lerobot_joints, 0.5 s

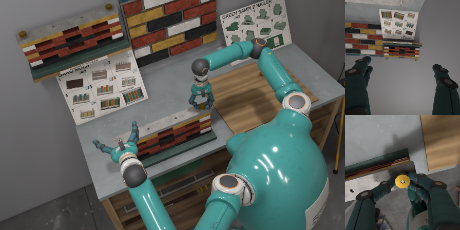R joints 102 55 -66 107 105 -97 -156, 413 -108 216, 0 0 -100, -63 -78 0, 24, tips 0 -23 145, 12 19 146, -12 18 147. L joints 93 130 -61 125 -51 25 83, 433 348 461, 88 -41 -24, 42 91 0, 126, tips 0 75 145, 12 -74 147, -12 -74 147. Torso joints 477. Base. Camera -280 718 1421, 48 -44 -76, -75 -65 -10
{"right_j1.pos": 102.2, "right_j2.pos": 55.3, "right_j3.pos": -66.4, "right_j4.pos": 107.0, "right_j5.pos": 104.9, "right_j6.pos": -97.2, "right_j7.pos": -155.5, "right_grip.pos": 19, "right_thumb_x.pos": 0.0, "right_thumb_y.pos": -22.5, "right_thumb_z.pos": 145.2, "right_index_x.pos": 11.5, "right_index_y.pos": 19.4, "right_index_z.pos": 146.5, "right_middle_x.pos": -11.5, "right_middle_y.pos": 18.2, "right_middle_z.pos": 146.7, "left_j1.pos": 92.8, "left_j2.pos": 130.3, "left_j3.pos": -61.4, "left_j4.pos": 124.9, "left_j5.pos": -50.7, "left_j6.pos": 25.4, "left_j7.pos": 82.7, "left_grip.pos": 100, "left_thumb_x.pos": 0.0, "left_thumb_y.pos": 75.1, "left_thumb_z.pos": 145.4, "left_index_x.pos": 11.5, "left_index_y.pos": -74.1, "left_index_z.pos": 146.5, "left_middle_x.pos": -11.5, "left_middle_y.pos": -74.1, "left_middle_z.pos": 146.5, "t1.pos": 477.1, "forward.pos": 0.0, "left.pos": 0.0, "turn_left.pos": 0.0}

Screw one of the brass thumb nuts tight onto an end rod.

{"right_j1.pos": 105.5, "right_j2.pos": 56.5, "right_j3.pos": -71.3, "right_j4.pos": 107.0, "right_j5.pos": 106.8, "right_j6.pos": -93.7, "right_j7.pos": -97.4, "right_grip.pos": 4, "right_thumb_x.pos": 0.0, "right_thumb_y.pos": 11.2, "right_thumb_z.pos": 127.0, "right_index_x.pos": 11.5, "right_index_y.pos": -5.6, "right_index_z.pos": 135.1, "right_middle_x.pos": -11.5, "right_middle_y.pos": -7.2, "right_middle_z.pos": 134.4, "left_j1.pos": 92.6, "left_j2.pos": 130.2, "left_j3.pos": -61.5, "left_j4.pos": 125.0, "left_j5.pos": -50.9, "left_j6.pos": 25.3, "left_j7.pos": 82.8, "left_grip.pos": 100, "left_thumb_x.pos": 0.0, "left_thumb_y.pos": 75.1, "left_thumb_z.pos": 145.4, "left_index_x.pos": 11.5, "left_index_y.pos": -74.1, "left_index_z.pos": 146.5, "left_middle_x.pos": -11.5, "left_middle_y.pos": -74.1, "left_middle_z.pos": 146.5, "t1.pos": 478.0, "forward.pos": 0.1, "left.pos": 0.1, "turn_left.pos": 0.0}
